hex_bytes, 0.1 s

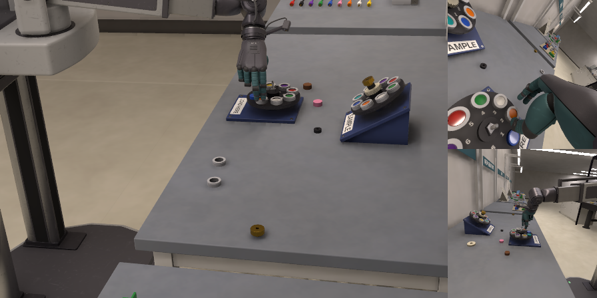R 46 754 1807, 0 100 -1, -9 -1 -100, 38, tips 15 20 122, 24 73 123, 7 73 123, -8 30 73, -18 31 65. Base. Camera 831, -3 45 89, 100 7 0

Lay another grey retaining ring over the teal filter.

79E9217D380C8046B595C800800800800800800800800800800800800800800800800800800
